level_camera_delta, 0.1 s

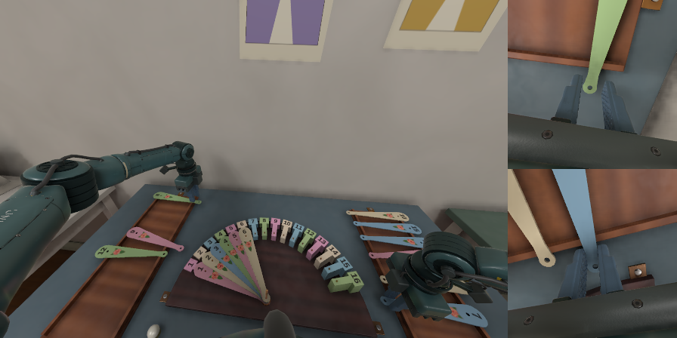R 344 503 165, 0 100 0, -15 0 -99, 14. L -244 481 513, 0 100 0, 22 0 98, 25. Base. Camera 531, 0 56 83, 100 0 0

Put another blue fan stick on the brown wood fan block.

R500494500500500500486 L500500500500500500501
